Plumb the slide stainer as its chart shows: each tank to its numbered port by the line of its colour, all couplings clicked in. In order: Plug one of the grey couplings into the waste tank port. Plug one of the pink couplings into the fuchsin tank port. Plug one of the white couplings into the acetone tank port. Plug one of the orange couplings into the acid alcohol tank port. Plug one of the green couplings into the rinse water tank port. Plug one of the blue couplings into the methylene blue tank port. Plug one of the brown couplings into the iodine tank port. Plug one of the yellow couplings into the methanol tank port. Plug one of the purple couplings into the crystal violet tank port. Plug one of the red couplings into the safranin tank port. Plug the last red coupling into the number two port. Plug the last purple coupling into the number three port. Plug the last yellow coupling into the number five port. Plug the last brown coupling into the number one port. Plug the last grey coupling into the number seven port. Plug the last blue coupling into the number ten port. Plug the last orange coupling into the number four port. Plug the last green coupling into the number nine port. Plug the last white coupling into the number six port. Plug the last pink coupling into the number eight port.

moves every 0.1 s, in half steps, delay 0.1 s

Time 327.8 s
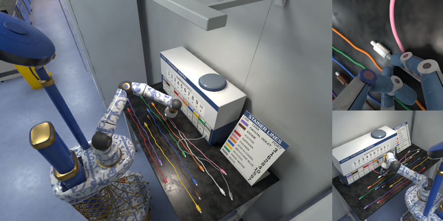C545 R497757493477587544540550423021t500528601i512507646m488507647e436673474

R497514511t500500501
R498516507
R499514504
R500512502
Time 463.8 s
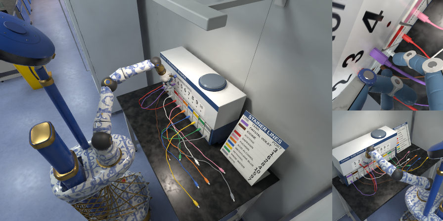C545 R505712531539590522422545456025t500528602i515508645m484508646e410669479

hold
hold
R492484494500502500500
R485470483500506500500
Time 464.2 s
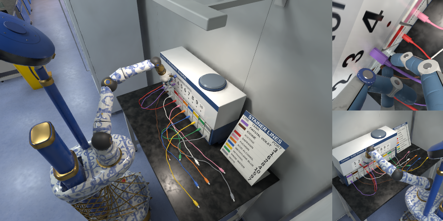C545 R505712531539590522422545456021t500528602i512507646m488507647e410669479

R484464463498510499500
R490468443496512499500
R499482422495514497500
R507498405493516496500
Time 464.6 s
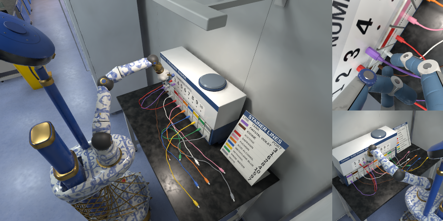C545 R502705523541589518420545460021t500528602i512507646m488507647e405665476

R512512402493516496500e474496496
R519522402491514498500
R520528402491516498500
R520528402493520498500t500500499
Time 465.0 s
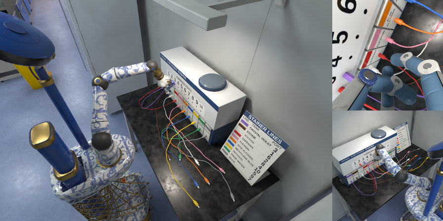C545 R505707502545589510417545467021t500528602i512507646m488507647e399663474

R519528402495522497500
R518528400498524499500
R518528400500526500500
R519528402500528500500t500500501
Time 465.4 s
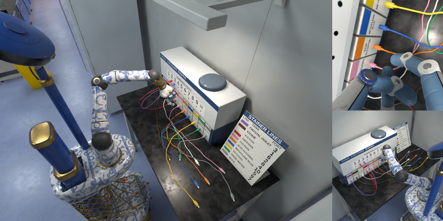C545 R509713480547588501414546480021t500528601i512507646m488507647e398662474

R517528403500532498500
R517528403501534498500
R517526403504534499500
R516526401504534499500
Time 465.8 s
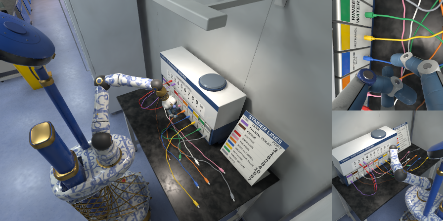C545 R513720459547588491412547501021t500528602i512507646m488507647e403663475

R514526401504534499500
R515526403505534497500t500500499
R515526403505534497500
R515526403503532497500e555512498
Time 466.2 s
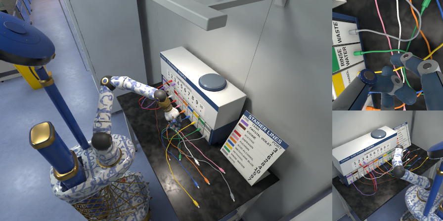C545 R517726437544588483416547526021t500528602i512507646m488507647e412664475

R515526403501528498500
R514526401501526498500t500500501
R514526401501524498500
R515526403501524498500
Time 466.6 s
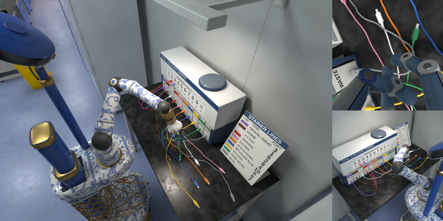C545 R520732415541588476424547545021t500528601i512507646m488507647e426665473

R515526403500520498500
R515526403500518498500
R514526401500516498500
R517526403498514499500t500500499e567510456
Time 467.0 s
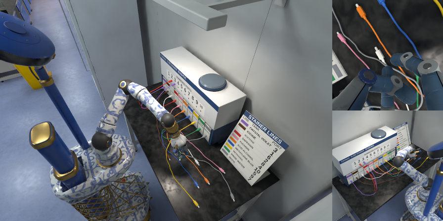C545 R523738393538588471433548557021t500528602i512507646m488507647e441665465

R517526403498510499500e566512452
R515526403498508499500
R515526403498510499500
R518528407498510499500t500500501
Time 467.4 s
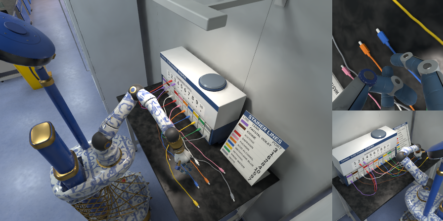C545 R527744371535587467439548562021t500528601i512507646m488507647e456667454

R517528413498510500500
R515528422498510500500
R513528437498508499500
R510526450498508499500
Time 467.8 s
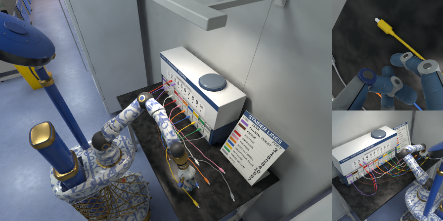C545 R530751351532587463444549567021t500528602i512507646m488507647e469672441

R510522465498508499500
R507520478498506499500t500500499
R504512491
hold
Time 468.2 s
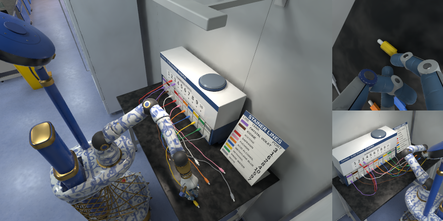C545 R532756342530587460448550569021t500528602i512507646m488507647e475677435

R500500500500500500500
Rt500500501
hold
R494504500
R489508497
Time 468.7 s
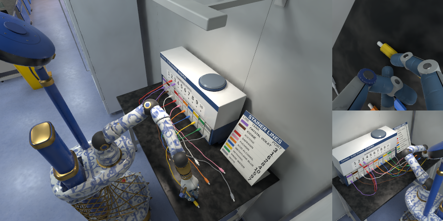C545 R532757342530587460448550569021t500528602i512507646m488507647e475678435

R491514496500502500500
R495518495
R497516497t500500499e506512500
R500510498
